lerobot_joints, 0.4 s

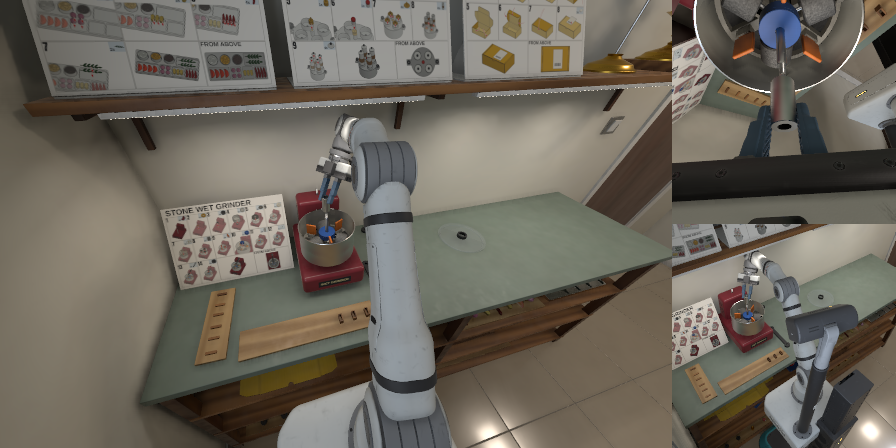R joints 9 37 65 21 103 42, 619 -13 330, -33 42 -85, -78 -62 0, 24. Torso joints 548. Base. Camera 7 127 731, 75 -21 -63, -27 -96 0
{"j1.pos": 9.5, "j2.pos": 36.9, "j3.pos": 64.5, "j4.pos": 21.4, "j5.pos": 102.7, "j6.pos": 42.3, "grip.pos": 21, "t1.pos": 548.3, "forward.pos": 0.0, "left.pos": 0.0, "turn_left.pos": 0.0}

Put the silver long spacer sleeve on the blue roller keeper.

{"j1.pos": 9.5, "j2.pos": 37.1, "j3.pos": 67.3, "j4.pos": 21.3, "j5.pos": 100.0, "j6.pos": 41.3, "grip.pos": 12, "t1.pos": 548.3, "forward.pos": 0.1, "left.pos": 0.0, "turn_left.pos": 0.0}
